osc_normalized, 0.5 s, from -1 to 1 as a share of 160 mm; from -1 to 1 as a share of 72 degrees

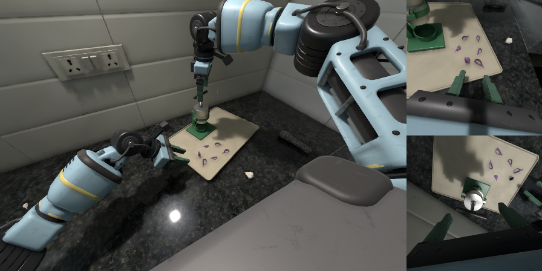R 646 -279 236, 8 0 -100, -79 61 -7, 106. L 490 -118 77, -7 -73 -68, -100 10 -1, 40. Base. Head -27 45. Camera 170 -36 510, 63 -32 -71, -46 -89 0

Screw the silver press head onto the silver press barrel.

[-0.323, -0.043, 0.052, -0.019, -0.163, 0.188, -0.92, 0.000, 0.000, 0.000, 0.000, 0.000, 0.000, 0.27, 0.000, 0.000, 0.000, 0.000, 0.000]
